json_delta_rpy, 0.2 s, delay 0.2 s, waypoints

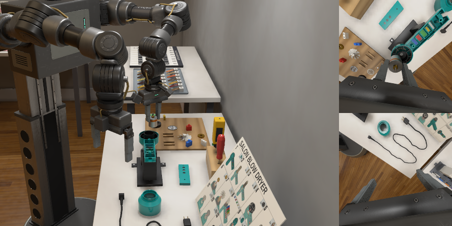R 671 -369 349, 0 0 -100, 100 -5 0, 110. L 482 80 219, 0 0 -100, -37 -93 0, 35. Base. Camera 1305 -1054 900, -50 76 -43, 83 56 2

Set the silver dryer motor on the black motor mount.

{"right": {"position": {"x": 0.6, "y": 0.0, "z": -0.5}, "rotation": {"roll": 0.0, "pitch": -0.1, "yaw": 0.6}}, "left": {"position": {"x": -0.5, "y": -24.4, "z": -8.0}, "rotation": {"roll": -0.5, "pitch": -0.1, "yaw": 0.0}, "grip": 0.26}, "base": {"forward": -0.6, "left": 0.0, "turn_left": 0.0}}
